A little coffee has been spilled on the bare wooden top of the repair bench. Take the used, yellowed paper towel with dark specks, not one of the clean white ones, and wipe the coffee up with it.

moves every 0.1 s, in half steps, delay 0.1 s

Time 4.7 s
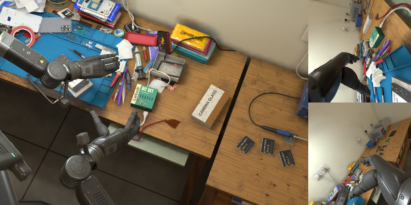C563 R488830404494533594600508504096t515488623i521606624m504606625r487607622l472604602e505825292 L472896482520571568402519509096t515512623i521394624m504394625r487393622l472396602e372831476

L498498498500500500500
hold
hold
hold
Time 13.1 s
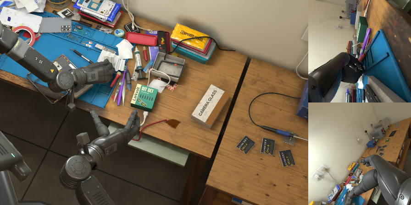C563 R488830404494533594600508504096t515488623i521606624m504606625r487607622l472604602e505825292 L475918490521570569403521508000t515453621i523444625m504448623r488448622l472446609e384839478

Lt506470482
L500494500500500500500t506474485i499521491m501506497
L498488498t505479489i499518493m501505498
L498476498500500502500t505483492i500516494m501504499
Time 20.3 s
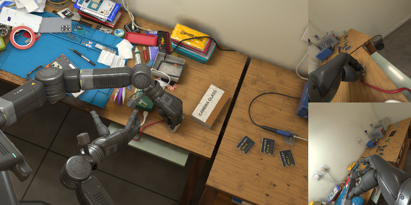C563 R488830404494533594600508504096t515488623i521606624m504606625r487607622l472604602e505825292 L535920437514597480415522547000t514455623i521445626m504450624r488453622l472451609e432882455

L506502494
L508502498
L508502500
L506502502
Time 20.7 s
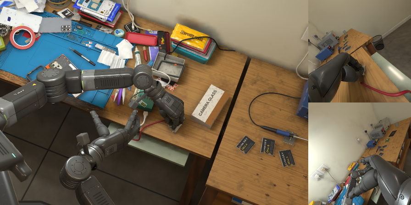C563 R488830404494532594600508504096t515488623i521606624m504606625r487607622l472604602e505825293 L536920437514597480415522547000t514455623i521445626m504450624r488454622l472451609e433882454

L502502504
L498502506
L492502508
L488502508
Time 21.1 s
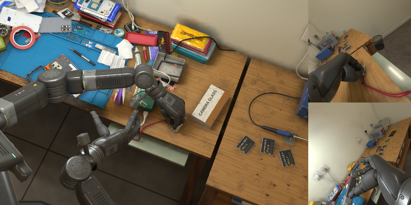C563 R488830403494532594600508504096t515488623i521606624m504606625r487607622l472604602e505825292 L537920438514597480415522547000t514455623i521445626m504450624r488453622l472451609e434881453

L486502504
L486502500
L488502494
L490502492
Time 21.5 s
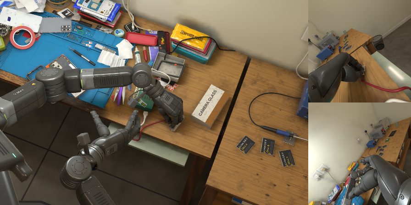C563 R488830404494533594600508504096t515488623i521606624m504606625r487607622l472604602e505825293 L535920438514597480415523547000t514455623i521445626m504450624r488454622l472451609e432882455

L494502490
L498502488
L504502488
L510502490
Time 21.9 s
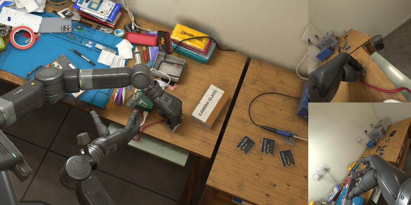C563 R488830404494533594600508504096t515488623i521606624m504606625r487607622l472604602e505825293 L535920437514597480415522547000t514455623i521445626m504450624r488454622l472451609e432882455

L512502494
L514502498
L512502502
L508502506
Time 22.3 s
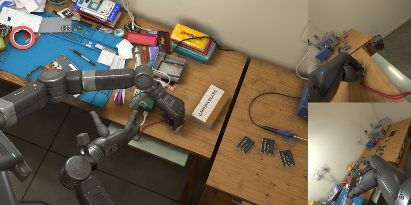C563 R488830404494532594600508504096t515488623i521606624m504606625r487607622l472604602e505825292 L537920436514597480415522547000t514455623i521445626m504450624r488454622l472451609e434882454

L502502510
L496502512
L490502510
L484502508
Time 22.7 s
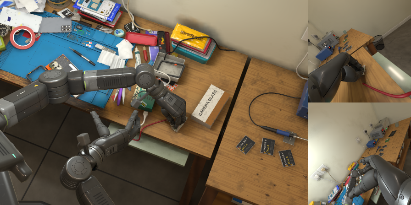C563 R488830403494532594600508504096t515488623i521606624m504606625r487607622l472604602e505825292 L538920438514597480415522547000t514455623i521445626m504450624r488453622l472451609e435881453

L480502505
L480502501
L482502494
L488504488
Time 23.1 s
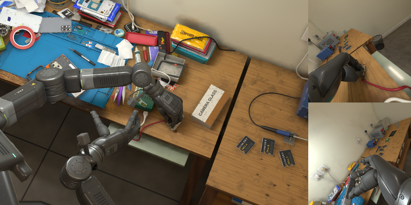C563 R488830404494532594600508504096t515488623i521606624m504606625r487607622l472604602e505825293 L535920439514597480415523547000t514455623i521445626m504450624r488453622l472451609e432882455

L494504486
L500502484
L508502484
L514502486
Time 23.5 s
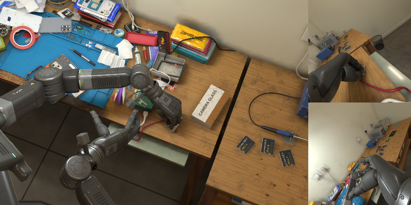C563 R488830404494533594600508504096t515488623i521606624m504606625r487607622l472604602e505825293 L534920437514597480415522547000t514455623i521445626m504450624r488454622l472451609e431883456

L518502492
L518502498
L516502504
L510502508
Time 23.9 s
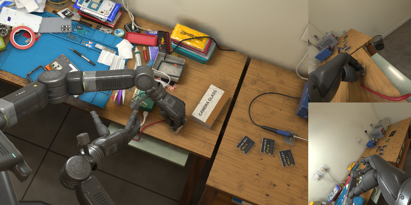C563 R488830403494532594600508504096t515488623i521606624m504606625r487607622l472604602e505825292 L538920436514597480415522547000t514455623i521445626m504450624r488454622l472451609e434882453

L506502506
hold
hold
L498502500
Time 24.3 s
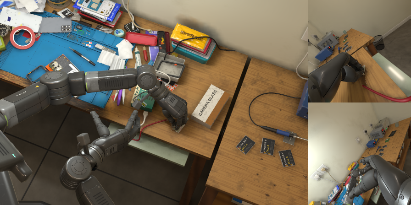C563 R488830403494532594600508504096t515488623i521606624m504606625r487607622l472604602e505825292 L539920437514597479415522547000t514455623i521445626m504450624r488454622l472451609e436881452

hold
L496502504
L494502510
L488502514
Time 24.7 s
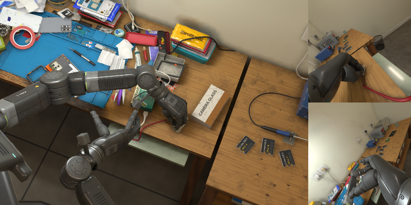C563 R488830403494532594600508504096t515488623i521606624m504606625r487607622l472604602e505825292 L539920437514597480415522547000t514455623i521445626m504450624r488453622l472451609e436881452

L482502514
L476502509
L476502503
L478502497
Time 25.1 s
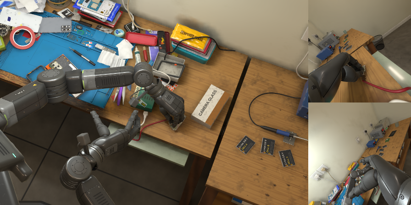C563 R488830404494532594600508504096t515488623i521606624m504606625r487607622l472604602e505825293 L535920439514597480415523547000t514455623i521445626m504449625r488454622l472451609e433882454

L482504490
L488504484
L495502480
L505502480
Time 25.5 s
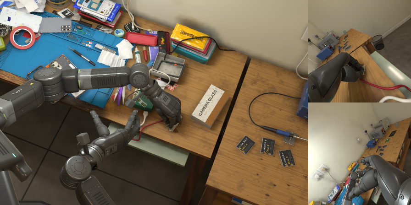C563 R488830404494533594600508504096t515488623i521606624m504606625r487607622l472604602e505825293 L533920438515597480415523547000t514455623i521445626m504450624r488454622l472451609e430883456

L516504482
L520504489
L522502495
L520502503
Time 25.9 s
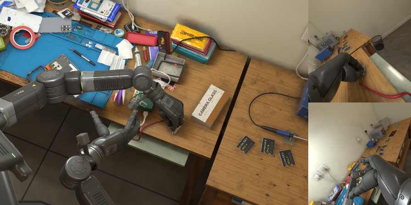C563 R488830403494532594600508504096t515488623i521606624m504606625r487607622l472604602e505825292 L537920435514597480415522547000t514455623i521445626m504450624r488454622l472451609e434882453

L516502508
L508502514
L500502516
L488502516
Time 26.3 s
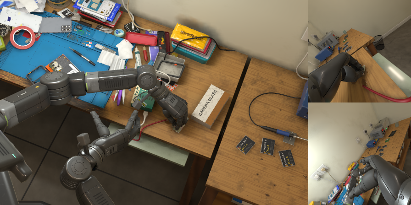C563 R488830403494532594600508504096t515488623i521606624m504606625r487607622l472604602e505825292 L539920437514597479415522547000t514455623i521445626m504450624r488453622l472451609e437881451

L480502515
L474502511
L472502503
L474502495
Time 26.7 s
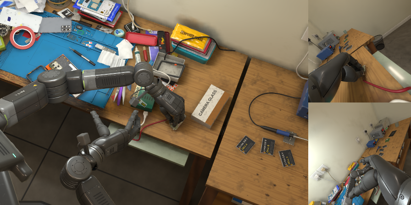C563 R488830404494532594600508504096t515488623i521606624m504606625r487607622l472604602e505825292 L536920440514597480415523547000t514455623i521445626m504449625r488454622l472451609e434882453

L480502489
L488502482
L497504480
L507504480
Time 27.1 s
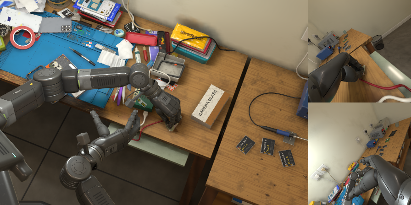C563 R488830404494533594600508504096t515488623i521606624m504606625r487607622l472604602e505825293 L533920438514597480415523547000t514455623i521445626m504450624r488454622l472451609e430884456

L518502482
L522502487
L526502493
L522502503
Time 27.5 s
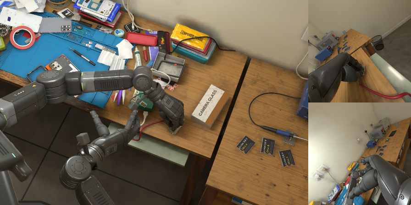C563 R488830404494532594600508504096t515488623i521606624m504606625r487607622l472604602e505825293 L536920435514597480415522547000t514455623i521445626m504450624r488454622l472451609e433883453

L518502510
L508502516
L498502518
L486502518
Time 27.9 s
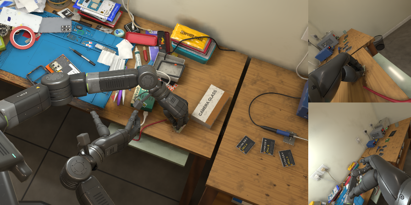C563 R488830403494532594600508504096t515488623i521606624m504606625r487607622l472604602e505825292 L540920437514597480415522547000t514455623i521445626m504450624r488453622l472451609e437881451

L478502517
L472502509
L470502503
L472502495
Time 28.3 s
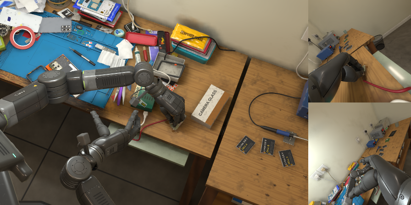C563 R488830404494532594600508504096t515488623i521606624m504606625r487607622l472604602e505825293 L536920440515597480415523547000t514455623i521445626m504449625r488453622l472451609e433883454

L478502487
L487502480
L497502478
L507504480
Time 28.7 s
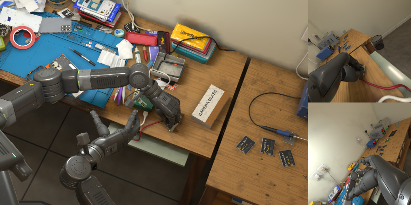C563 R488830404494533594600508504096t515488623i521606624m504606625r487607622l472604602e505825293 L533920438514597480415522547000t514455623i521445626m504450624r488454622l472451609e430884455

L518504482
L524502489
L526502493
L524502503
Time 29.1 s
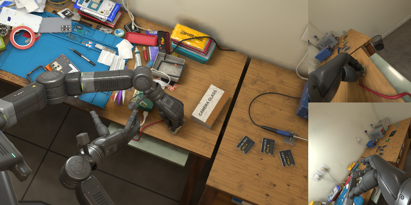C563 R488830404494532594600508504096t515488623i521606624m504606625r487607622l472604602e505825293 L536920435514597480415522547000t514455623i521445626m504450624r488454622l472451609e433884453

L518502510
L510502510
hold
hold
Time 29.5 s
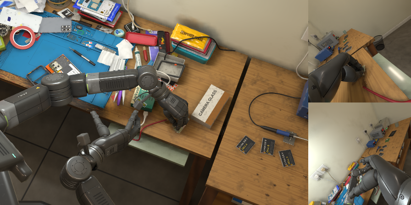C563 R488830403494532594600508504096t515488623i521606624m504606625r487607622l472604602e505825292 L540920436514597479415522547000t514455623i521445626m504450624r488454622l472451609e437882450

hold
L496502506
L492502514
L486502518
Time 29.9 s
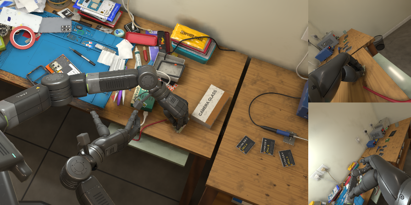C563 R488830403494532594600508504096t515488623i521606624m504606625r487607622l472604602e505825292 L540920437514597479415523547000t514455623i521445626m504450624r488453622l472451609e437882450

L478502517
L472502509
L470502503
L474502495
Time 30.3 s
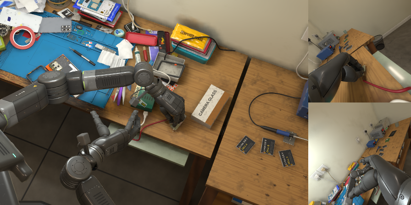C563 R488830404494532594600508504096t515488623i521606624m504606625r487607622l472604602e505825293 L535920440514597480415523547000t514455623i521445626m504450625r488454622l472451609e433883454

L478502489
L487502480
L497502478
L509504480
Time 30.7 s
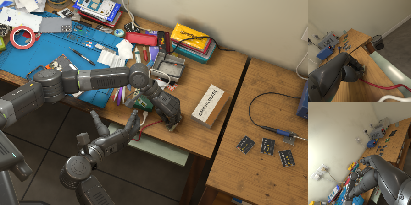C563 R488830404494533594600508504096t515488623i521606624m504606625r487607622l472604602e505825293 L533920437514597480415523547000t514455623i521445626m504450624r488454622l472451609e430885455

L518502484
L522502489
L524502493
L522502503
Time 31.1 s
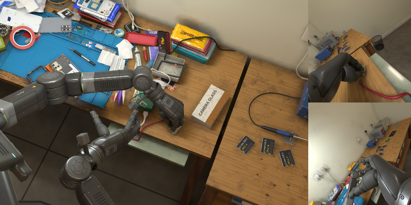C563 R488830404494532594600508504096t515488623i521606624m504606625r487607622l472604602e505825292 L537920435514597479415522547000t514455623i521445626m504450624r488454622l472451609e434884452

L518502510
L508502516
L496502516
L486502518
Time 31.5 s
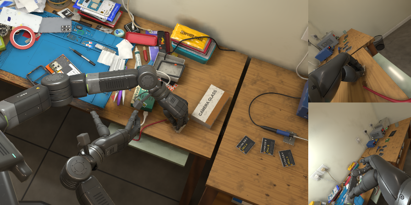C563 R488830403494532594600508504096t515488623i521606624m504606625r487607622l472604602e505825292 L539920437514597479415522547000t514455623i521445626m504450624r488453622l472451609e437882450

L478502517
L474502509
L472502501
L474502495
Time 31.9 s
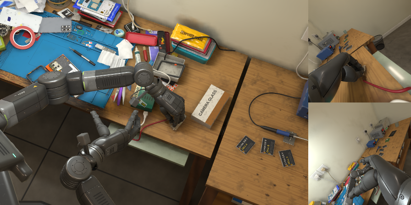C563 R488830404494532594600508504096t515488623i521606624m504606625r487607622l472604602e505825293 L536920439514597480415523547000t514455623i521445626m504449625r488454622l472451609e433884453

L478502489
L488502482
L497502480
L507504480
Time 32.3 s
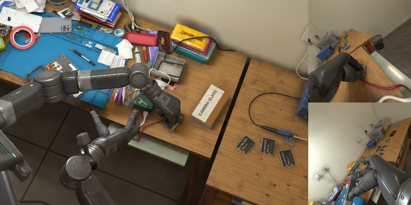C563 R488830404494533594600508504096t515488623i521606624m504606625r487607622l472604602e505825293 L533920438514597480415523547000t514455623i521445626m504450624r488454622l472451609e430885455

L516502484
L522502489
L524502495
L518502504
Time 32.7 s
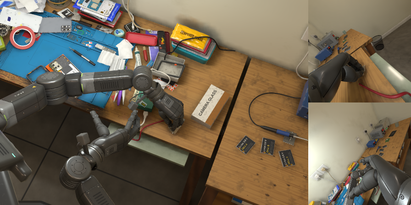C563 R488830404494532594600508504096t515488623i521606624m504606625r487607622l472604602e505825292 L537920435514597480415522547000t514455623i521445626m504450624r488454622l472451609e434884452

L512502508
L504502514
L496502514
L488502514
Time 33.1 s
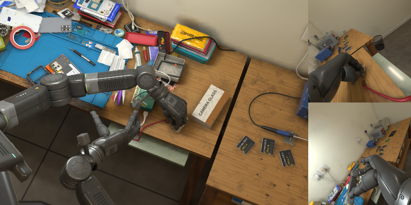C563 R488830403494532594600508504096t515488623i521606624m504606625r487607622l472604602e505825292 L539920437514597479415522547000t514455623i521445626m504450624r488453622l472451609e436883451

L482502510
L480502507
L478502501
L482502496
